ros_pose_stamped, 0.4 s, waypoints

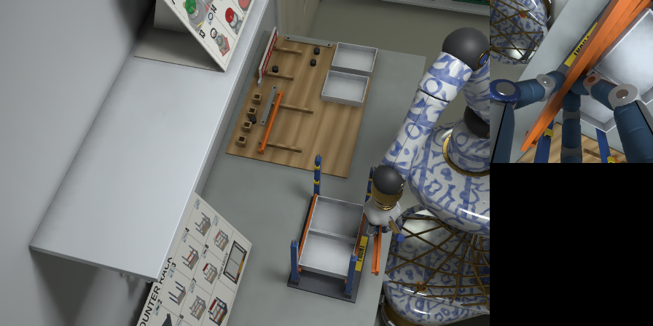R 270 295 190, 0 -1 -100, 99 10 0, 3, tips 0 -16 146, 5 3 146, -6 3 146. Base. Camera 287 1074 1684, 21 -50 -84, -96 -28 -8
pose: {position: {x: 0.2704, y: 0.2955, z: 0.1901}, orientation: {x: 0.670, y: 0.743, z: -0.002, w: 0.002}}
gripper: {position: 0.0029}
thumb: {thumb_x: 0.0000, thumb_y: -0.0155, thumb_z: 0.1462}
index: {index_x: 0.0055, index_y: 0.0033, index_z: 0.1455}
middle: {middle_x: -0.0056, middle_y: 0.0033, middle_z: 0.1456}
base: {forward: 0.0000, left: 0.0000, turn_left: 0.000}

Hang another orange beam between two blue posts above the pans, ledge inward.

pose: {position: {x: 0.2849, y: 0.2966, z: 0.1889}, orientation: {x: 0.673, y: 0.740, z: -0.010, w: -0.008}}
gripper: {position: 0.0016}
thumb: {thumb_x: 0.0000, thumb_y: -0.0019, thumb_z: 0.1394}
index: {index_x: -0.0102, index_y: -0.0065, index_z: 0.1339}
middle: {middle_x: 0.0107, middle_y: -0.0065, middle_z: 0.1340}
